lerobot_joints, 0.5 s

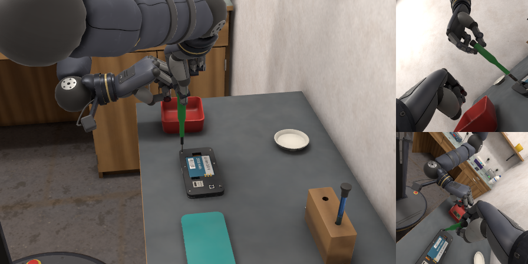R joints 66 37 -95 98 100 -50 -64, 421 -51 1021, 5 2 -100, -37 93 0, 1, tips 15 37 124, 16 61 124, 7 45 63, -10 43 56, -22 42 51. L joints 12 17 -85 83 -82 -94 104, 409 64 961, 83 26 -49, -51 2 -86, 0, tips 21 -44 81, 17 -48 124, 6 -44 74, -10 -40 66, -23 -38 60. Torso joints 921. Base. Camera 509 -868 1489, -6 83 -56, 100 7 -1
{"right_j1.pos": 66.0, "right_j2.pos": 37.0, "right_j3.pos": -94.7, "right_j4.pos": 97.9, "right_j5.pos": 100.3, "right_j6.pos": -50.0, "right_j7.pos": -63.8, "right_grip.pos": 1, "right_thumb_x.pos": 14.9, "right_thumb_y.pos": 36.7, "right_thumb_z.pos": 124.0, "right_index_x.pos": 15.7, "right_index_y.pos": 61.1, "right_index_z.pos": 124.4, "right_middle_x.pos": 6.7, "right_middle_y.pos": 44.7, "right_middle_z.pos": 63.1, "right_ring_x.pos": -9.8, "right_ring_y.pos": 43.1, "right_ring_z.pos": 56.1, "right_little_x.pos": -21.8, "right_little_y.pos": 41.5, "right_little_z.pos": 50.9, "left_j1.pos": 11.5, "left_j2.pos": 17.4, "left_j3.pos": -85.1, "left_j4.pos": 83.1, "left_j5.pos": -82.2, "left_j6.pos": -93.6, "left_j7.pos": 103.8, "left_grip.pos": 0, "left_thumb_x.pos": 21.1, "left_thumb_y.pos": -44.0, "left_thumb_z.pos": 80.6, "left_index_x.pos": 17.2, "left_index_y.pos": -47.9, "left_index_z.pos": 124.4, "left_middle_x.pos": 6.1, "left_middle_y.pos": -43.7, "left_middle_z.pos": 74.1, "left_ring_x.pos": -10.2, "left_ring_y.pos": -40.4, "left_ring_z.pos": 66.4, "left_little_x.pos": -22.6, "left_little_y.pos": -38.3, "left_little_z.pos": 60.1, "t1.pos": 920.5, "forward.pos": 0.0, "left.pos": 0.0, "turn_left.pos": 0.0}

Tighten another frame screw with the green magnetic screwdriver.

{"right_j1.pos": 62.6, "right_j2.pos": 43.2, "right_j3.pos": -96.4, "right_j4.pos": 112.4, "right_j5.pos": 57.0, "right_j6.pos": -38.2, "right_j7.pos": 2.0, "right_grip.pos": 0, "right_thumb_x.pos": 17.0, "right_thumb_y.pos": 54.7, "right_thumb_z.pos": 117.1, "right_index_x.pos": 18.5, "right_index_y.pos": 43.9, "right_index_z.pos": 118.6, "right_middle_x.pos": 6.7, "right_middle_y.pos": 44.8, "right_middle_z.pos": 63.1, "right_ring_x.pos": -10.0, "right_ring_y.pos": 42.4, "right_ring_z.pos": 55.7, "right_little_x.pos": -21.2, "right_little_y.pos": 40.8, "right_little_z.pos": 51.5, "left_j1.pos": 11.6, "left_j2.pos": 17.4, "left_j3.pos": -85.1, "left_j4.pos": 83.2, "left_j5.pos": -82.1, "left_j6.pos": -93.6, "left_j7.pos": 103.6, "left_grip.pos": 0, "left_thumb_x.pos": 21.1, "left_thumb_y.pos": -43.9, "left_thumb_z.pos": 80.6, "left_index_x.pos": 16.8, "left_index_y.pos": -47.8, "left_index_z.pos": 125.0, "left_middle_x.pos": 5.9, "left_middle_y.pos": -43.9, "left_middle_z.pos": 74.8, "left_ring_x.pos": -9.9, "left_ring_y.pos": -40.3, "left_ring_z.pos": 66.1, "left_little_x.pos": -22.6, "left_little_y.pos": -38.4, "left_little_z.pos": 60.0, "t1.pos": 919.9, "forward.pos": 0.2, "left.pos": -0.1, "turn_left.pos": 0.0}
